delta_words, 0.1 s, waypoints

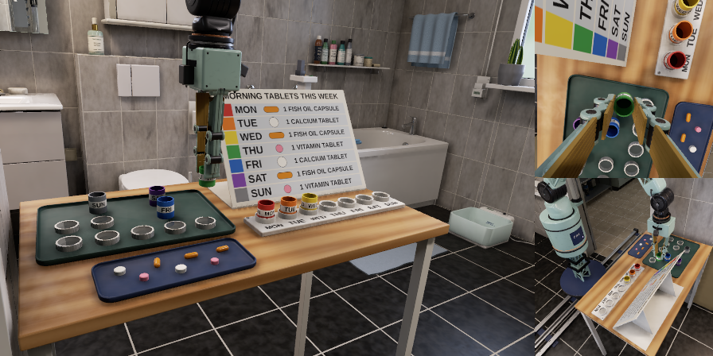R -116 236 822, -2 100 1, 50 1 -86, 34. Camera 356, 2 30 95, 100 -6 0

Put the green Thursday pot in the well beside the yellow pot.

R right 36 down 1 away 5 tipright 1 close 8
